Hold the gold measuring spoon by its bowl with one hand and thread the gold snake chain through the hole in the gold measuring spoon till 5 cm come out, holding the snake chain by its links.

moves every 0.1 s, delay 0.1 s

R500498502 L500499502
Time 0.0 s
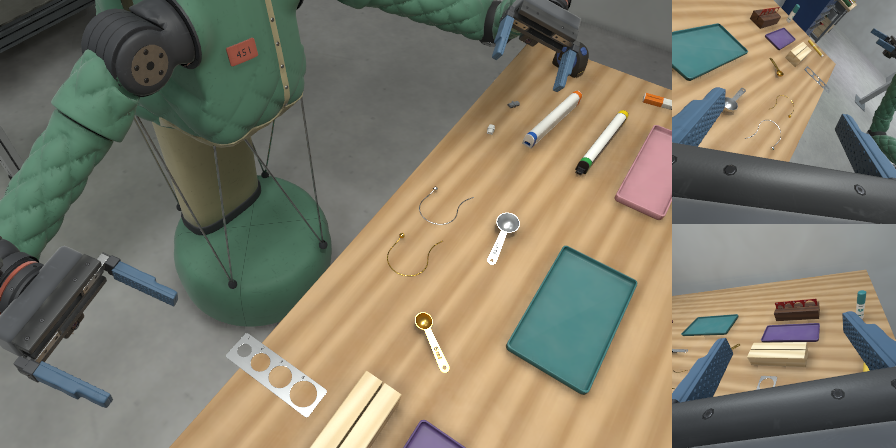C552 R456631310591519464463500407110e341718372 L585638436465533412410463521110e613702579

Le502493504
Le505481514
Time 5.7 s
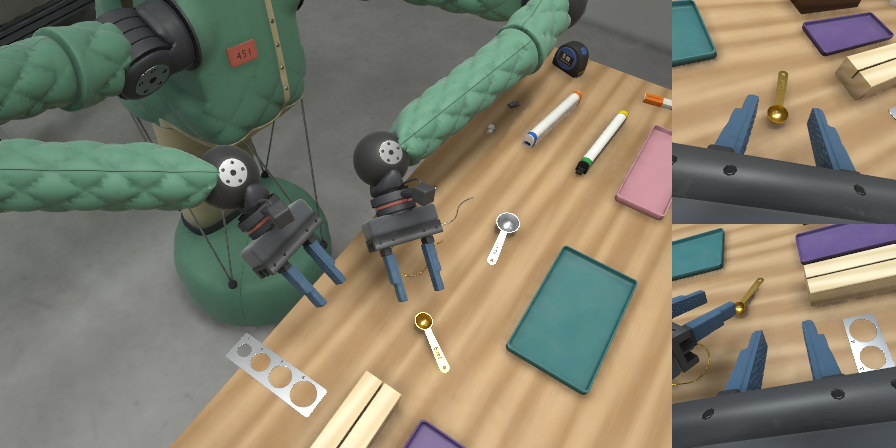C552 R504669349565560454442500419036e348603355 L539681355528553420406500467050e608635491

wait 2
R500497502 L500497502
R500496503 L500496502
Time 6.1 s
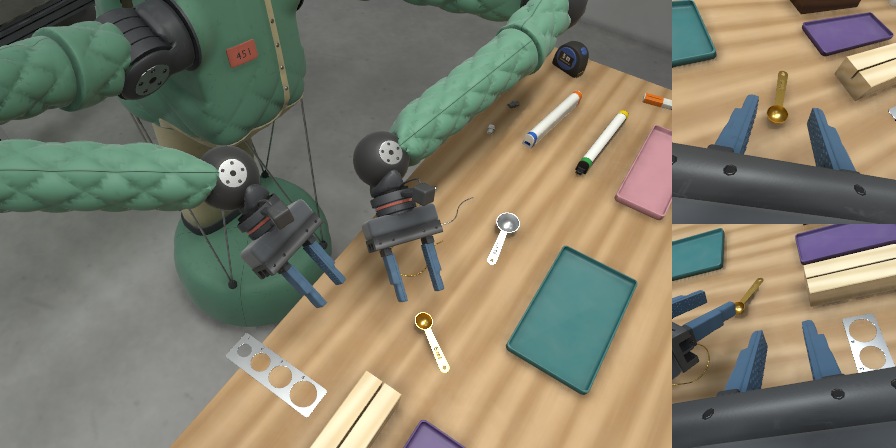C552 R504669349565560454442500419036e348603355 L539681355528553420406500467050e608635491

hold
L500498502
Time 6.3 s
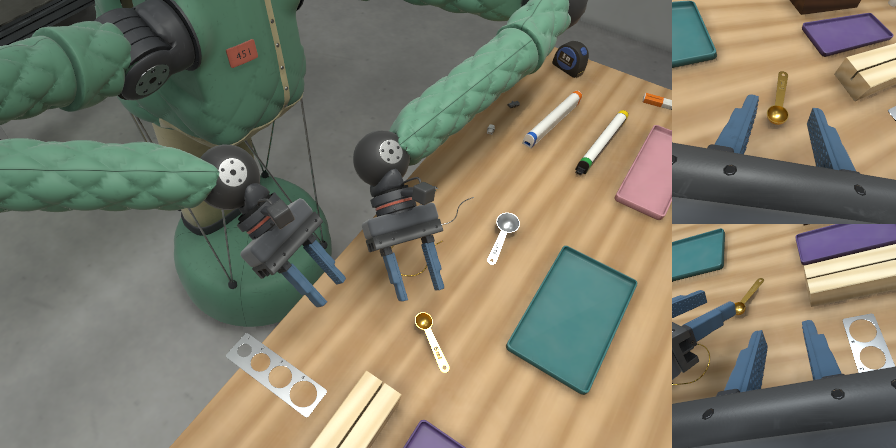C552 R504669349565560454442500419036e348603355 L539681355528553420406500467050e608635491

hold
hold
L500502499
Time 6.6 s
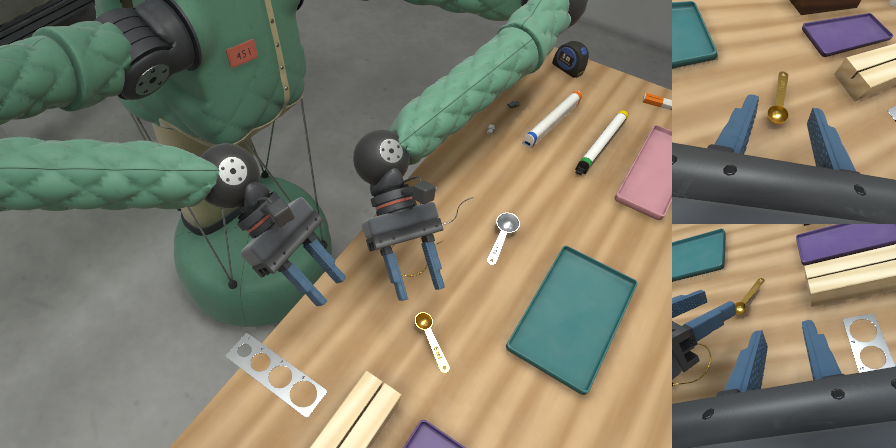C552 R504669349565560454442500419036e348603355 L539681355528553420406500467050e608635491

L501506497
L503511494
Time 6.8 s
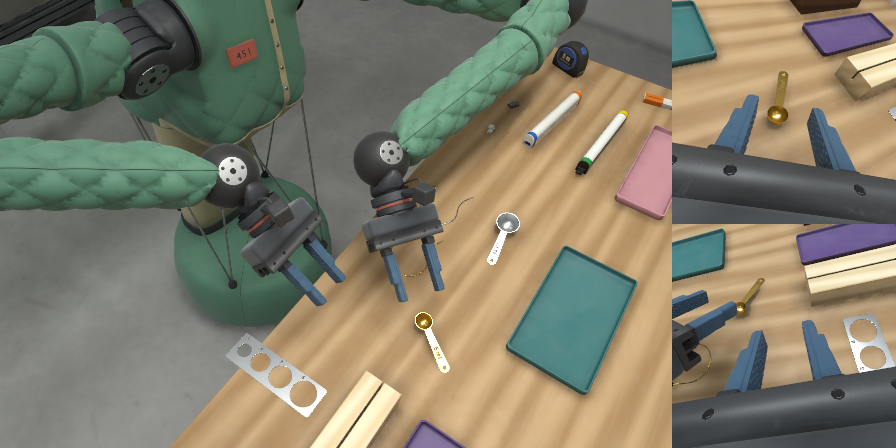C552 R504669349565560454442500419036e348603355 L539682355528553420406500467050e608635491

L504516491500500501500e496512491
L504518491
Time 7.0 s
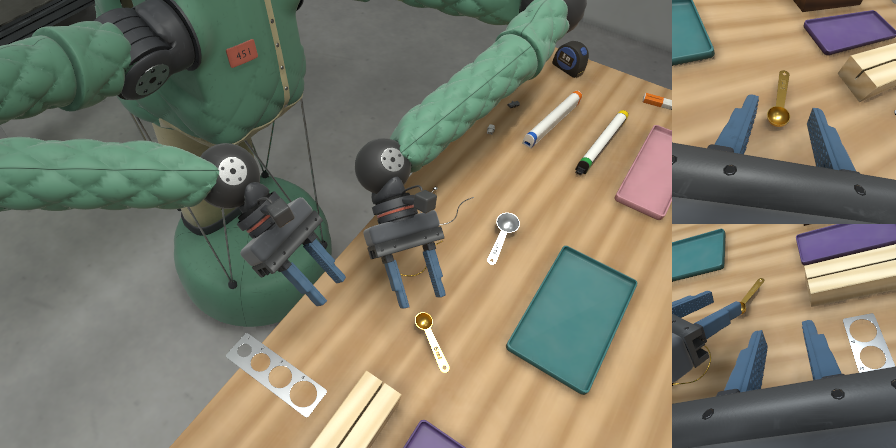C552 R504669349565560454442500419036e348603355 L540684353528553420406500467050e608637490

L504516492
L503514495
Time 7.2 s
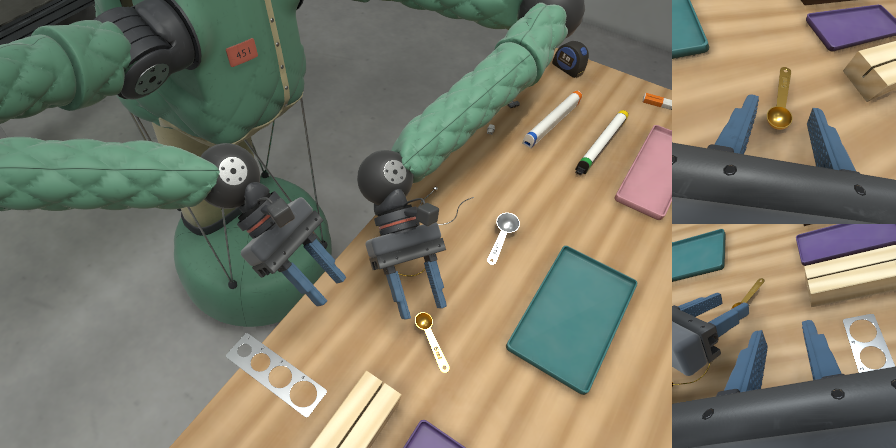C552 R504669349565560454442500419036e348603355 L540689351527554420406499467050e607639489

L501510498
L500507500
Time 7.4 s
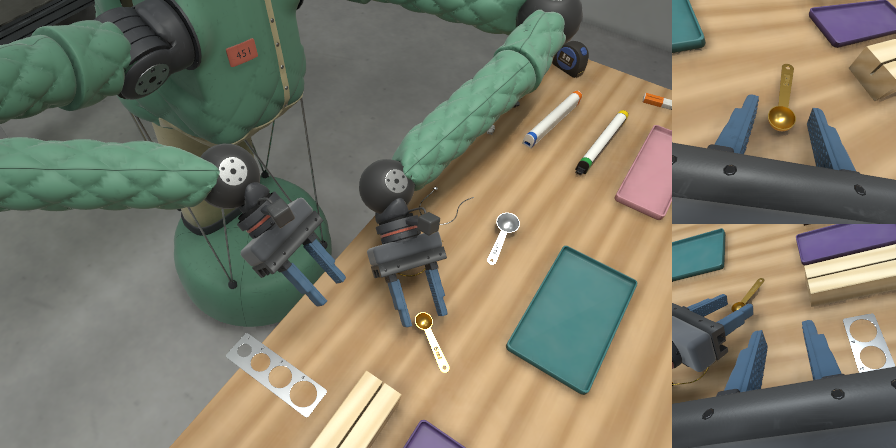C552 R504669349565560454442500419036e348603355 L541692349527554420406499467050e607642488

L500504500
hold
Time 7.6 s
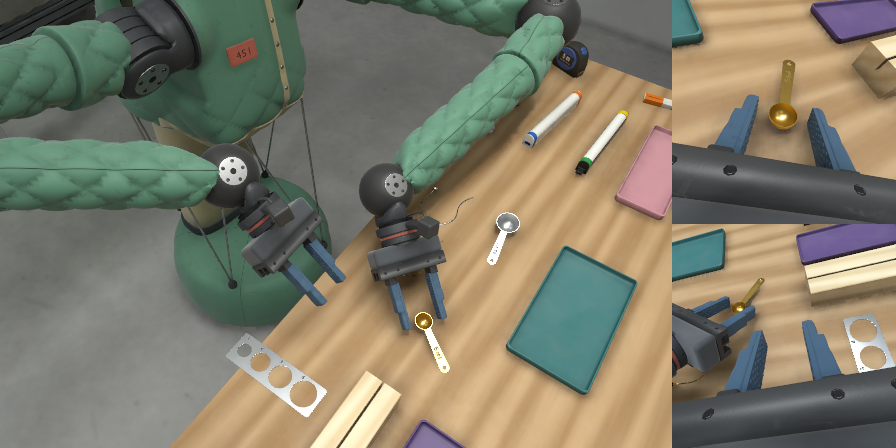C552 R504669349565560454442500419036e348603355 L541693349527554420406499467050e607644488

hold
hold
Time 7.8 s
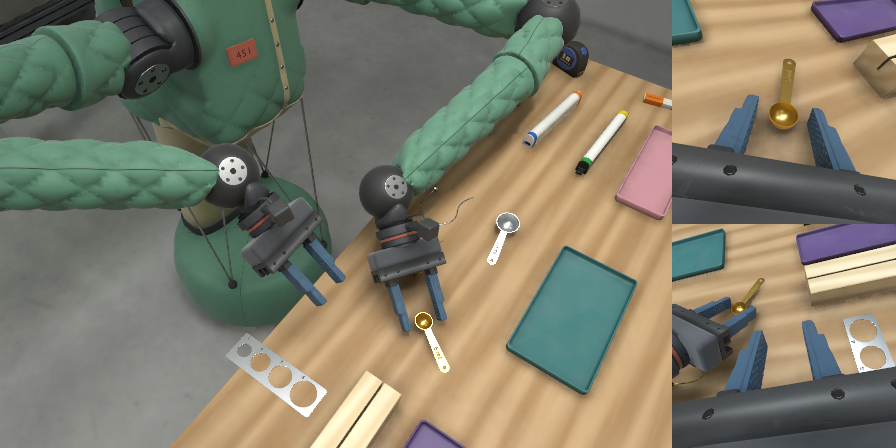C552 R504669349565560454442500419036e348603355 L541694349527554420406499467050e607644488

L500498502500500500460
L500498502500500500460
L500498501500500500460
hold
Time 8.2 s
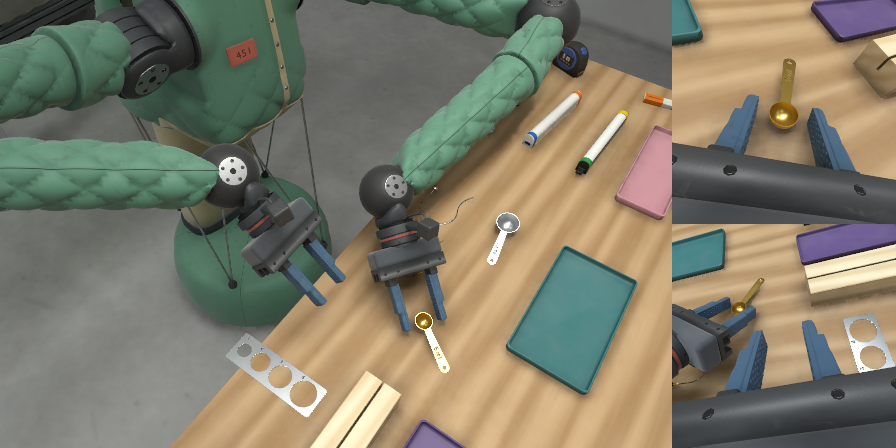C552 R504669349565560454442500419036e348603355 L541694349527554420406499467040e607644488

L500498501500500500471
hold
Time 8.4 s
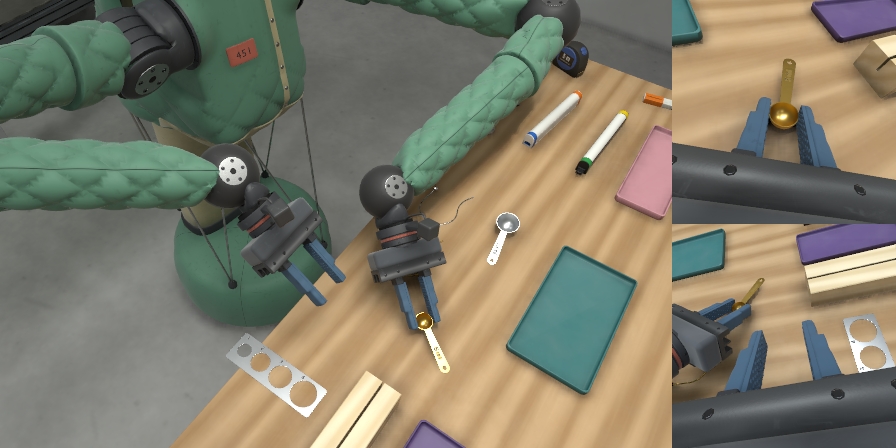C552 R504669349565560454442500419036e348603355 L541694349527554420406499467027e607644488

L500496502
L500493502e497495496
L500487502
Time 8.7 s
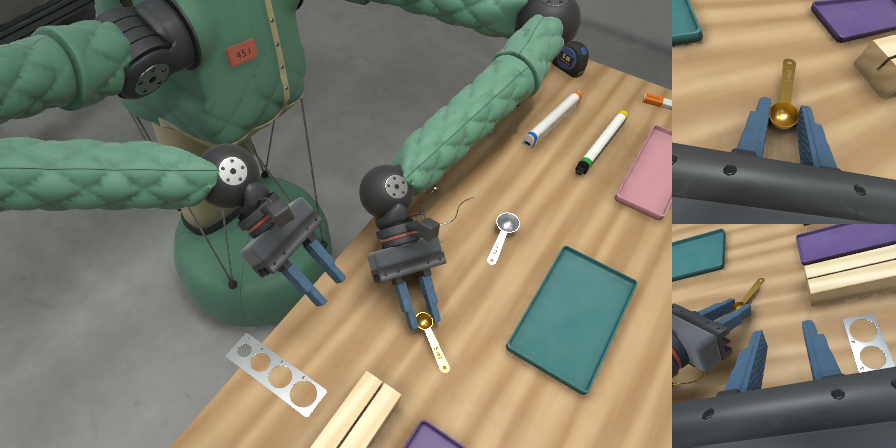C552 R504669349565560454442500419036e348603355 L541693349527554420406500467027e607644488

L500481503
L501479510500502500500
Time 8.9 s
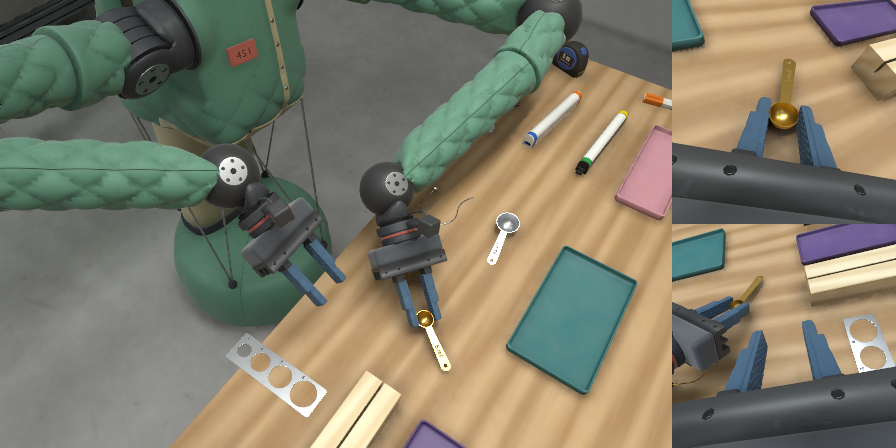C552 R504669349565560454442500419036e348603355 L541691349528554420406500467027e607641488

R500499502 L503479519500505500500
R504500505 L504483529500508500500e514491528
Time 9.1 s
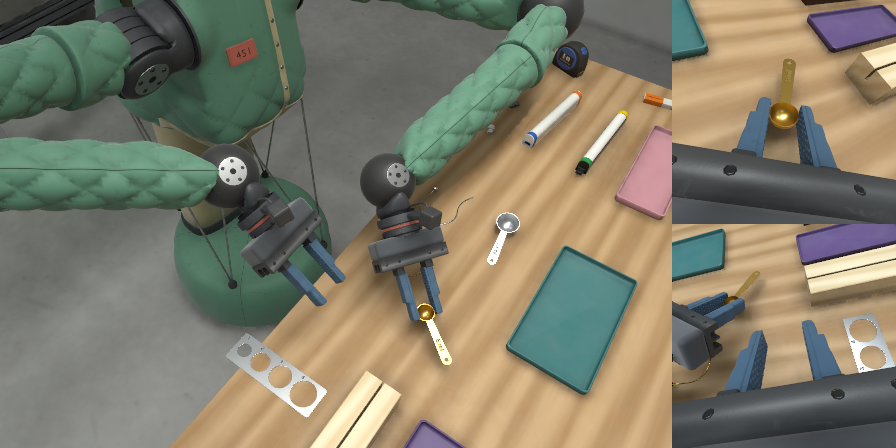C552 R504669349565560454442500419036e348603355 L541687350527554420405500468027e608639490

R509502511 L505487538500510500500e517491537
R515506517 L506490542500512500500e519491545
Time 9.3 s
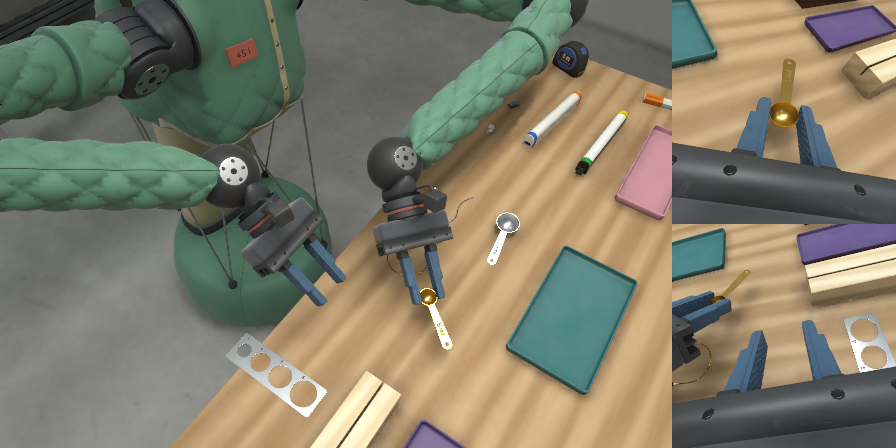C552 R505669350565560454442500419036e350602355 L542683356523554419404500473027e611637496

R520510523 L507490544500512500500e519493549
R523510527500499500500 L506489543500512500500e517494549
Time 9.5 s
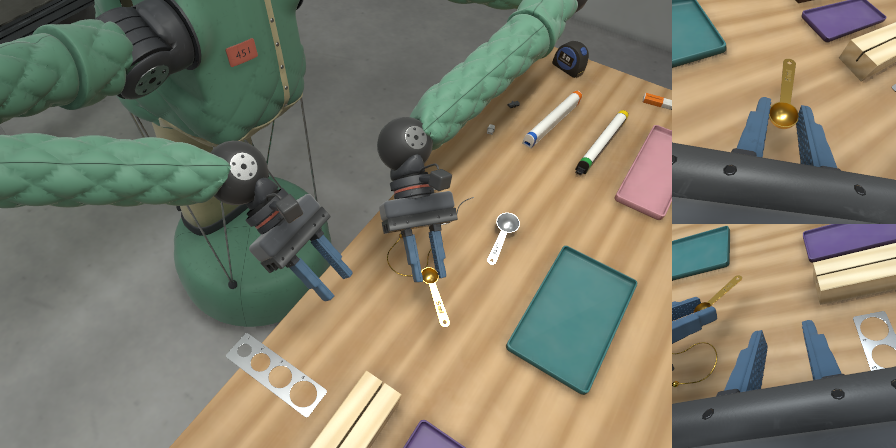C552 R508671353565560454442500419036e355599353 L543682365516554417402500481027e615634506

R524511528 L505490543500512500500e515492550
R523511528 L505490542500512500500e511492548
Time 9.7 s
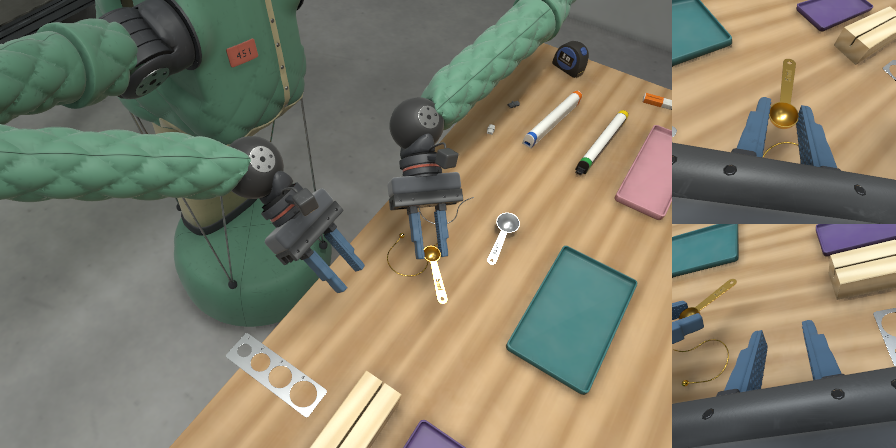C552 R513673358565560454442500418036e364595351 L545679374509554416401500490027e619633517

R523511528 L505491541500511500500e509490548
R524511528 L504492535500510500500
